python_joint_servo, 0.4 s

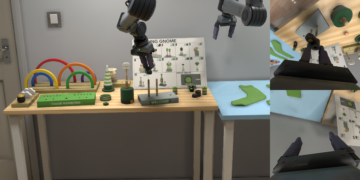R joints -21 -8 4 126 47 -85 -56, 335 -301 273, 31 0 -95, -1 100 0, 94. L joints -43 28 5 121 -56 -42 8, 189 238 191, 17 -33 -93, 88 47 0, 29. Torso joints 787. Base. Camera -1499 984 614, 89 -35 -29, -38 -93 -3
right.servo_j([-0.369, -0.148, 0.074, 2.202, 0.819, -1.483, -0.973])
right.gripper.move(0.094)
left.servo_j([-0.750, 0.482, 0.089, 2.117, -0.970, -0.726, 0.131])
left.gripper.move(0.029)
torso.move(0.787)
base.move(0.000, 0.000, 0.000)

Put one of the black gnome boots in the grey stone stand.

left.servo_j([-0.734, 0.468, 0.064, 2.047, -0.917, -0.701, 0.049])
left.gripper.move(0.021)
